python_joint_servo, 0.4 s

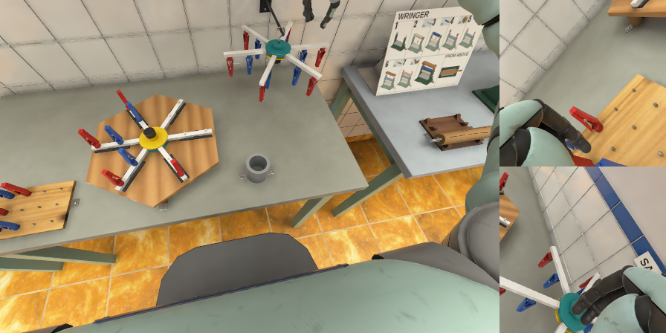R joints 78 68 -47 85 117 -86 24, 580 -265 352, 0 0 -100, 82 57 0, 26, tips 13 20 105, 18 59 105, 3 59 105. L joints -19 59 30 95 94 -71 2, 341 591 101, 0 0 -100, -100 0 0, 13, tips 13 -22 104, 13 -58 106, 6 -36 63. Torso joints 279. Base. Camera 105 -13 589, 47 -11 -88, -19 -98 2
right.servo_j([1.357, 1.195, -0.815, 1.475, 2.037, -1.497, 0.413])
right.gripper.move(0.026)
right.move_thumb(0.013, 0.020, 0.105)
right.move_index(0.018, 0.059, 0.105)
right.move_middle(0.003, 0.059, 0.105)
left.servo_j([-0.324, 1.031, 0.516, 1.665, 1.635, -1.241, 0.037])
left.gripper.move(0.013)
left.move_thumb(0.013, -0.022, 0.104)
left.move_index(0.013, -0.058, 0.106)
left.move_middle(0.006, -0.036, 0.063)
torso.move(0.279)
base.move(0.000, 0.000, 0.000)

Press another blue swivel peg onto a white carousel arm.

left.servo_j([-0.312, 1.001, 0.490, 1.650, 1.601, -1.214, 0.009])
left.move_index(0.013, -0.057, 0.105)
left.move_middle(0.006, -0.036, 0.062)
